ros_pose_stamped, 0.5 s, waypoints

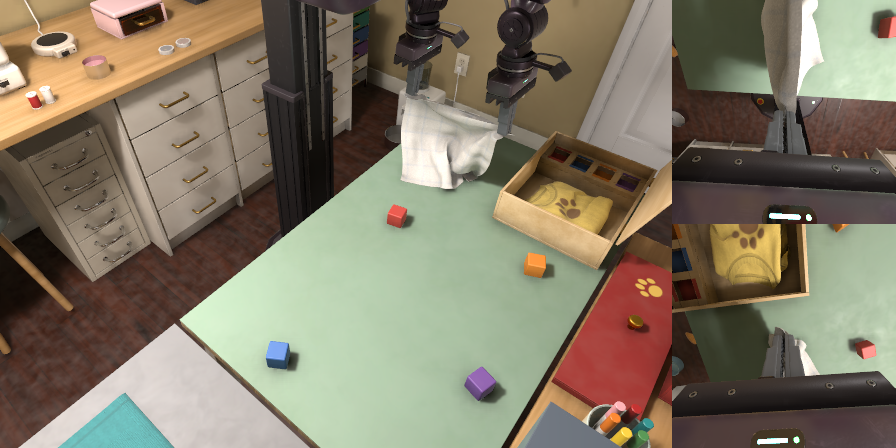R 447 11 192, 10 -1 -99, -7 -100 0, 2. L 218 26 194, -4 0 -100, -7 -100 0, 2. Base. Camera 688 -844 759, -44 54 -72, 79 62 -1
right_pose: {position: {x: 0.4468, y: 0.0105, z: 0.1921}, orientation: {x: 0.998, y: -0.037, z: 0.053, w: 0.003}}
right_gripper: {position: 0.0022}
left_pose: {position: {x: 0.2177, y: 0.0257, z: 0.1935}, orientation: {x: 0.999, y: -0.034, z: -0.021, w: 0.000}}
left_gripper: {position: 0.0022}
base: {forward: 0.0000, left: 0.0000, turn_left: 0.000}

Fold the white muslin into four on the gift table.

right_pose: {position: {x: 0.4489, y: -0.0153, z: 0.2248}, orientation: {x: 0.998, y: -0.037, z: 0.052, w: 0.004}}
right_gripper: {position: 0.0000}
left_pose: {position: {x: 0.2162, y: 0.0002, z: 0.2246}, orientation: {x: 0.999, y: -0.034, z: -0.033, w: -0.001}}
left_gripper: {position: 0.0000}
